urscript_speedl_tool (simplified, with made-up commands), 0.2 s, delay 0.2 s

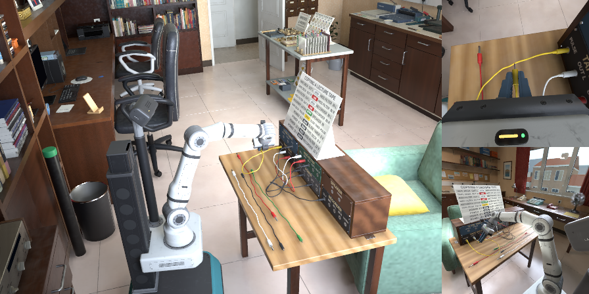R 150 1023 1894, -10 76 64, 99 0 16, 10. Camera 1862, -3 47 88, 100 7 0

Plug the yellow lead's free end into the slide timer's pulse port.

speedl(in_tool([0.015, 0.037, -0.021, -0.47, 0.00, 0.56]), a=5)
rq_move(243)
